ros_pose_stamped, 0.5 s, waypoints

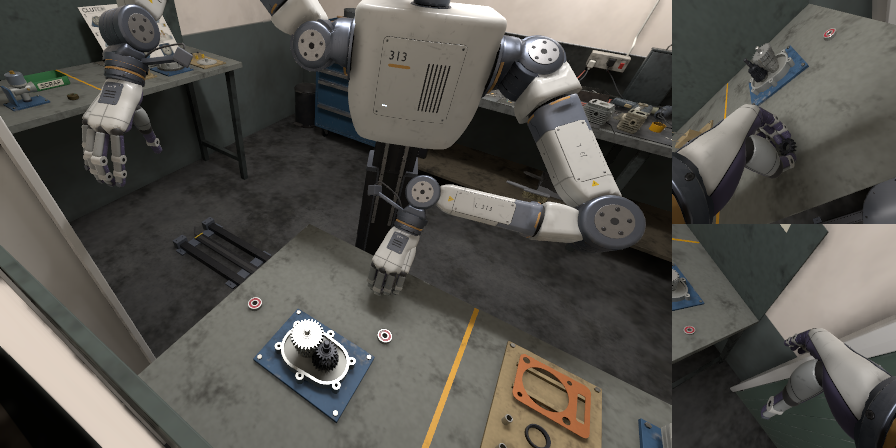R 389 -489 270, 0 0 -100, 100 0 0, 96, tips 15 -12 123, 21 106 124, 4 106 125, -13 107 122, -28 104 102. L 356 0 25, 0 -1 -100, -93 37 0, 23, tips 15 -28 124, 21 -66 126, 4 -66 125, -13 -61 122, -28 -62 109. Base. Camera 843 -54 607, -74 -9 -66, -18 98 7
right_pose: {position: {x: 0.3892, y: -0.4887, z: 0.2705}, orientation: {x: 0.707, y: 0.707, z: 0.000, w: 0.000}}
right_gripper: {position: 0.0960}
right_thumb: {thumb_x: 0.0149, thumb_y: -0.0120, thumb_z: 0.1231}
right_index: {index_x: 0.0211, index_y: 0.1056, index_z: 0.1242}
right_middle: {middle_x: 0.0039, middle_y: 0.1063, middle_z: 0.1253}
right_ring: {ring_x: -0.0126, ring_y: 0.1067, ring_z: 0.1216}
right_little: {little_x: -0.0281, little_y: 0.1044, little_z: 0.1022}
left_pose: {position: {x: 0.3564, y: -0.0001, z: 0.0248}, orientation: {x: 0.562, y: -0.827, z: 0.002, w: 0.002}}
left_gripper: {position: 0.0233}
left_thumb: {thumb_x: 0.0153, thumb_y: -0.0278, thumb_z: 0.1239}
left_index: {index_x: 0.0214, index_y: -0.0665, index_z: 0.1257}
left_middle: {middle_x: 0.0037, middle_y: -0.0658, middle_z: 0.1255}
left_ring: {ring_x: -0.0130, ring_y: -0.0608, ring_z: 0.1216}
left_little: {little_x: -0.0279, little_y: -0.0624, little_z: 0.1094}
base: {forward: 0.0000, left: 0.0000, turn_left: 0.000}

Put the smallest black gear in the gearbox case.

right_pose: {position: {x: 0.3885, y: -0.4883, z: 0.2712}, orientation: {x: 0.707, y: 0.707, z: 0.000, w: 0.001}}
left_pose: {position: {x: 0.4311, y: -0.0315, z: 0.0839}, orientation: {x: 0.568, y: -0.823, z: -0.001, w: -0.002}}
left_gripper: {position: 0.0091}
left_thumb: {thumb_x: 0.0162, thumb_y: -0.0365, thumb_z: 0.1217}
left_index: {index_x: 0.0212, index_y: -0.0604, index_z: 0.1245}
left_middle: {middle_x: 0.0040, middle_y: -0.0624, middle_z: 0.1243}
left_ring: {ring_x: -0.0120, ring_y: -0.0614, ring_z: 0.1216}
left_little: {little_x: -0.0278, little_y: -0.0630, little_z: 0.1094}
base: {forward: 0.0000, left: -0.0001, turn_left: 0.000}
